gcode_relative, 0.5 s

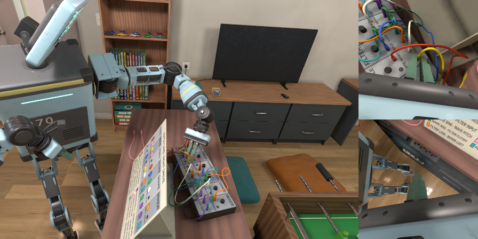R 288 9 185, -16 50 -85, 95 30 0, 0. L 440 468 94, 34 -60 -72, -87 -49 0, 8. Base. Camera 1005 -8 781, -68 48 -55, 54 84 7

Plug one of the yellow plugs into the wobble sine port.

T1 G91 G1 X0.0 Y0.0 Z0.0 A0.0 B0.0 C0.0 S0.3
T2 G91 G1 X2.0 Y-3.1 Z-5.0 A-0.1 B-0.2 C0.0 S0.0
